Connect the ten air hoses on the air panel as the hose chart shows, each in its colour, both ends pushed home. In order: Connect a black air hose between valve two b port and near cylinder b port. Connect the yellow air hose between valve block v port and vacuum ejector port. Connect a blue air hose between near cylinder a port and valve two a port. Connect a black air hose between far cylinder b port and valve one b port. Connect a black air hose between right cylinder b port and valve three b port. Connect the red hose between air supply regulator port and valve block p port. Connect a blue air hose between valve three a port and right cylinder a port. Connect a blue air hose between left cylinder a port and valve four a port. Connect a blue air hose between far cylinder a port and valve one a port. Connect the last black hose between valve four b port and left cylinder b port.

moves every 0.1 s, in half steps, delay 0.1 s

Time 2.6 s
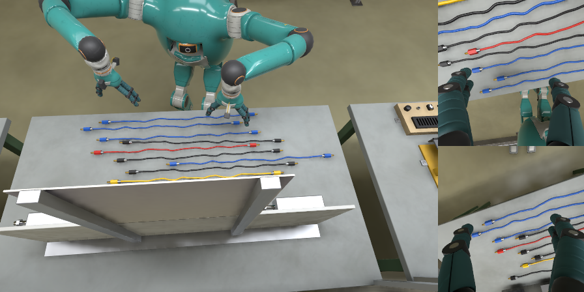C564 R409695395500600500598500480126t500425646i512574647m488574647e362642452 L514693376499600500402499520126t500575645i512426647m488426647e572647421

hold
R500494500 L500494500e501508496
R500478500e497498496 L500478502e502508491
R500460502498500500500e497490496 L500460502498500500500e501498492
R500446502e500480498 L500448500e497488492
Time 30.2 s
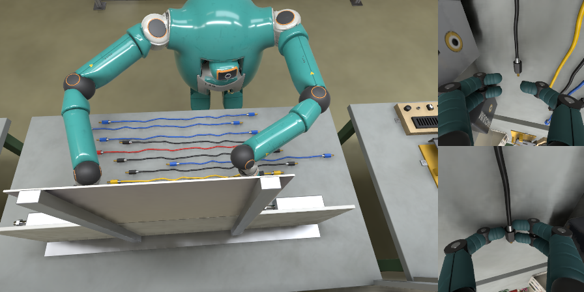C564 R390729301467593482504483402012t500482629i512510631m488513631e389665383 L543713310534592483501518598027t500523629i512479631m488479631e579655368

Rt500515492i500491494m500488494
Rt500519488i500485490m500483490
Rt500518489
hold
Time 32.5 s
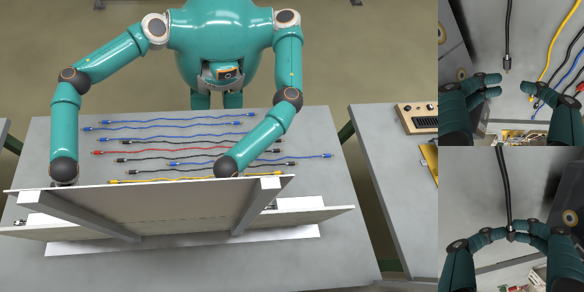C564 R377720301467593482504483402008t500485629i512509631m488513632e387660385 L530713312534594502492501600027t500523629i512479631m488479631e558656367

L497526492486500499500
L494538491480500500500
L495548493482500499500e516518499
L497550494486500499500
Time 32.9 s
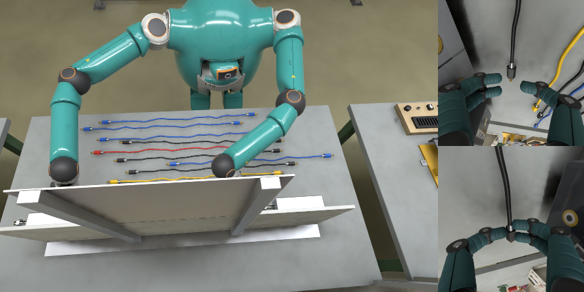C564 R377720301467593482504483402008t500485629i512509631m488513632e387660385 L529720310535593491492513599027t500523629i512479631m488479631e561659367

L497540496492500499500
L498526498
L500512500
L500504500
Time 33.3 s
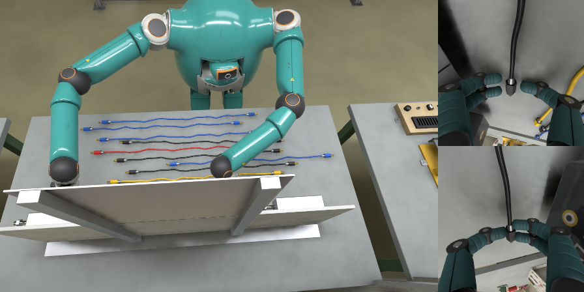C564 R377720301467593482504483402008t500485629i512509631m488513632e387660385 L529727309536592486493518598026t500522629i512479631m488479631e562663367

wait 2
Lt500495501i500504500m500504500
Lt500494501i500505500m500505500
Li500505500m500505500
Li500505500m500505500
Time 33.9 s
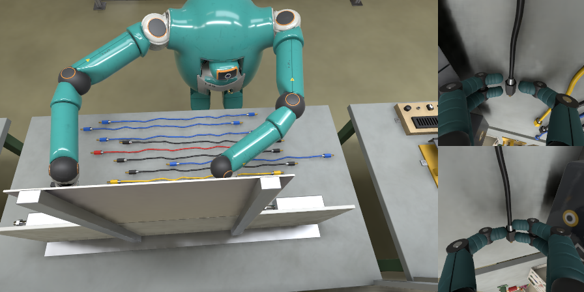C564 R377720301467593482504483402008t500485629i512509631m488513632e387660385 L529727309536592486493517598020t500518629i512481631m488481631e562663367

Lt500498501i500505500m500505500
Li500505500m500505500
Lt500502500i500505500m500501500
Li500505500m500500499
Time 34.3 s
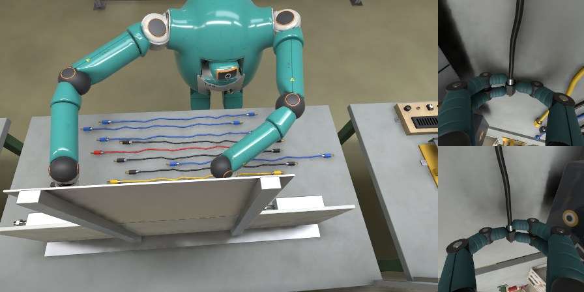C564 R377720301467593482504483402008t500485629i512509631m488513632e387660385 L529727309536592486493518598012t500515630i512487631m488486631e562663367

Lt500497498i500503498m500504498
Lt500489494i500507495m500510495
Lt500482489i500511492m500514492
Lt500482488i500514491m500517490
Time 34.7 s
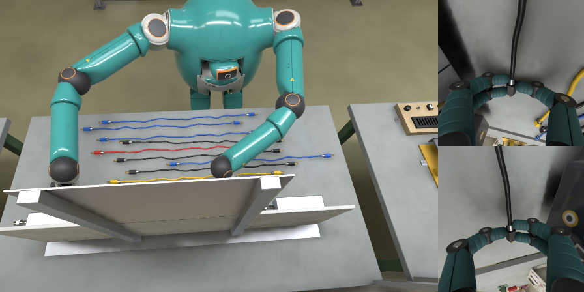C564 R377720301467593482504483402008t500485629i512509631m488513632e387660385 L529727309536592486493518598010t500515629i512490630m488487630e562663367

hold
hold
R506498501500498500500 L500492500500502500500t500482489
R514496501500494500500 L498480500500504500500m500518490
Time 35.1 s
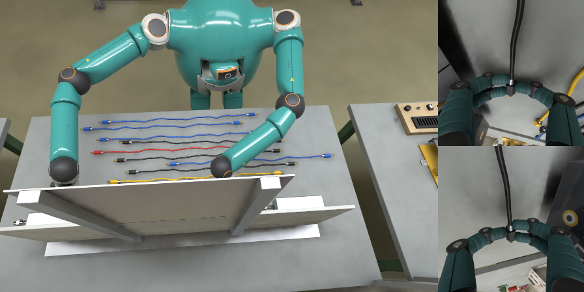C564 R377720301467593482504483402008t500485629i512509631m488513632e387660385 L529727309536592486493518598009t500514628i512490630m488486631e562663367

R525490505500486502500 L496460503500510500500
R536482510502480502500 L498446509502518498500
R546468516502474502500 L501440516504526497500
R551458521502472502500 L504442522504532497500t500482488i500515491
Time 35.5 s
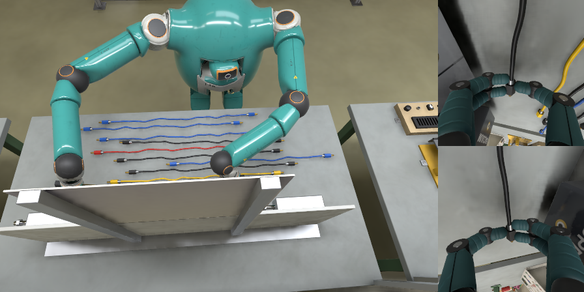C564 R382718302468592480514483402008t500485629i512509631m488512632e386659387 L529720310535592484501517599008t500514629i512490630m488486631e565659367

R549452523503472504500 L507446525504536497500e543460502
R547452522503472504500 L509450525504536497500
R548458518502472502500e494474509 L511450524504536497500
R552464517504472501500e497476507 L513450526506538497500
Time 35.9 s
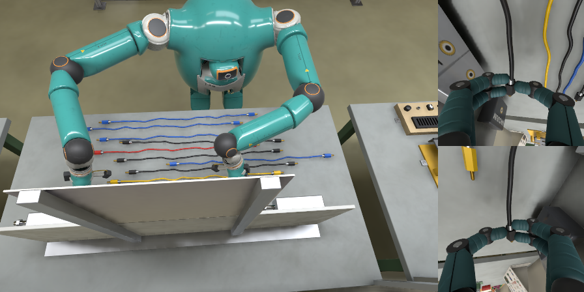C564 R393708306471592474535485407008t500485629i512509631m488512632e382654391 L530707315532592477527515595008t500514629i512490631m488486631e574651367

R559468513504472501500 L517452525506538497500
R567472510502470502500 L521456525504536497500
R579480508503466504500 L523460524504534497500
R586486504503464504500 L524458522506534497500
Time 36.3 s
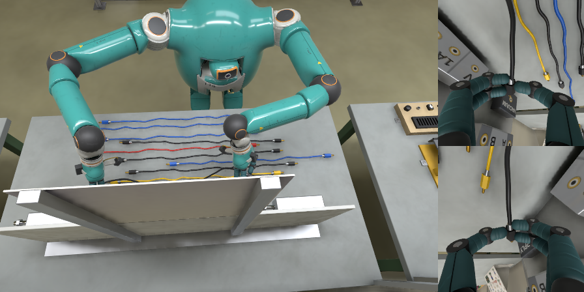C564 R406701309475592470554488417008t500485629i512509631m488512632e382650391 L533697320527592471553511584008t500514629i512490631m488486631e584644370

R592494501505462503500 L528460521505534495500
R595498499505462503500 L530462521503534495500
R597500496505462503500 L532466518504534497500
R597500496503464504500e536504463 L532468517504534497500
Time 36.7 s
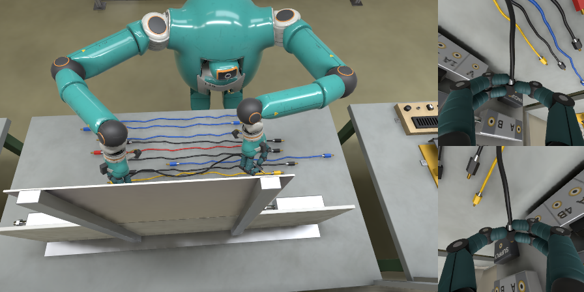C564 R426699310482593467576492435008t500485629i512509631m488512632e387651385 L539688325521592467573507568008t500514629i512490631m488486631e594639374

R595504499502464502500e536504465 L528472511504532497500
R596506501502462502500e540508464 L525474505504530497500
R594508501503462504500e542510466 L524478498504530497500
R594510503503462504500e546510465 L523484490506532497500
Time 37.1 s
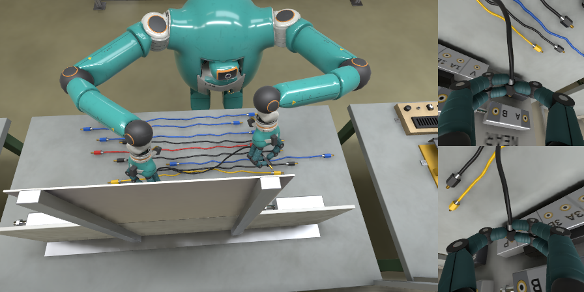C564 R447700309490593465591495459008t500485629i512509631m488512632e395653377 L545682328515593465588504548008t500514629i512490631m488486631e603637379

R594514505504462501500 L518490478504532497500
R591520508504464501500 L517498470504528497500
R588522504503464504500 L512502463502526500500
R584528501501466504500 L509504460502524500500
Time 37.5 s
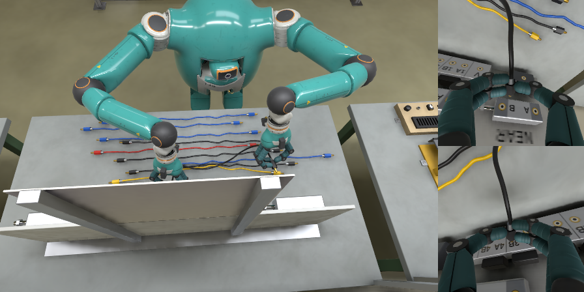C564 R468703310498594465599497486008t500485629i512509631m488512632e406656370 L549680324508593465596501526008t500513629i512490631m488486631e607637381

R561540489500474502500 L508508454502520498500
R533548480502482502500 L505510452502518498500e486504490
R513540481502490500500 L504508465500512498500
R504522489 L503504481500506500500
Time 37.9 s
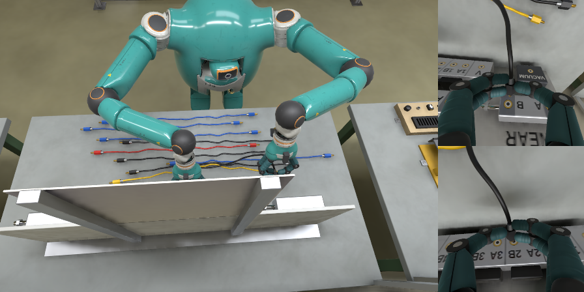C564 R481711309502594467600500507008t500485629i512509631m488512632e415660365 L551681314504594466599500510008t500513629i512490631m488486632e606638380

R501510496498498500500 L501502492500502500500
R500506498
hold
L500500500
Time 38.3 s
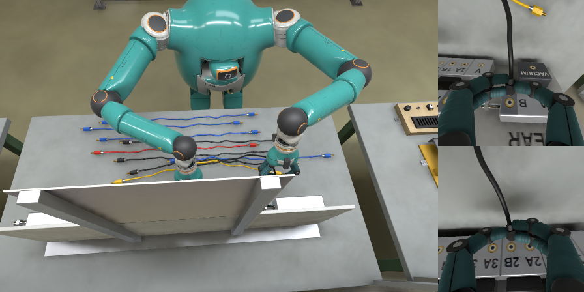C564 R482714307503594467600500509008t500485629i512509631m488512632e416662365 L551682311503594466600500508008t500513629i512490631m488486632e604639379

hold
R500500500
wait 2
R500496490500504500500 L502494487
R501492482498506498500 L502490477502502500500
R502494479 L502494477
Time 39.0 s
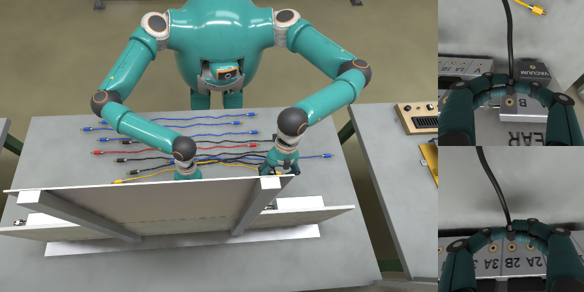C564 R482714306503594467600500508008t500485629i512509631m488512632e416662365 L551681310503594466600499508008t500513629i512490631m488486632e604639379

R503500481 L501500482
R503504481 L501504482
R501506482 L503506481
R499504486 L503506485
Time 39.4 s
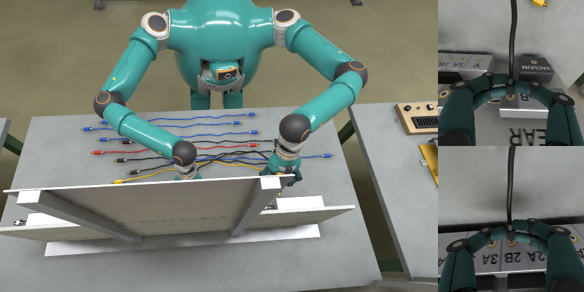C564 R482714302503594466600499506008t500485629i512509631m488512632e419662364 L552681306503594467600499507008t500513629i512490631m488486632e601639377

R500500490498500500500 L500502490
R502498489 L500498490
R502498489t500516490i500487492m500484491
Rt500518489i500485491m500482490 L501500492
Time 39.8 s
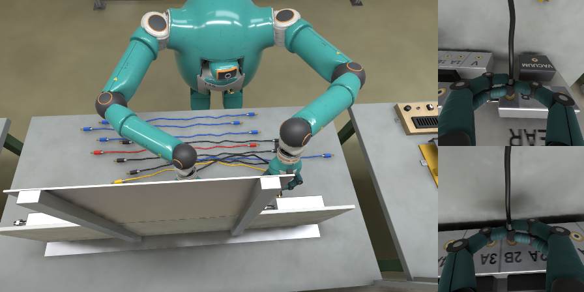C564 R482714300503594465600500506008t500485629i512508631m488512632e420663364 L552681304503594467600499507008t500513629i512490631m488486632e600640376

Rt500519487i500484489m500481488
Rt500520487
Ri500484489m500481488
L501500492
R502498487 L502500487
R503498481 L501498482
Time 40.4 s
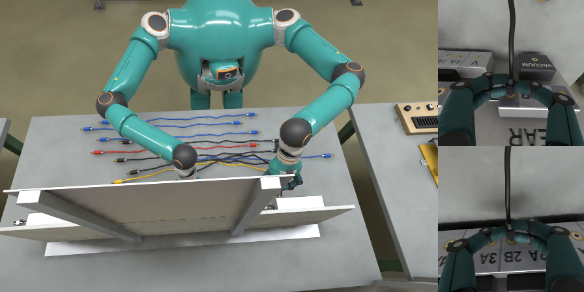C564 R482714299503594465600500506008t500485630i512508631m488512632e420663363 L552681303503594467600499507008t500513629i512490631m488486632e599640376

R503498481 L501498482
R502498475 L502500477
R503500471 L503500473
R502500469 L502500469
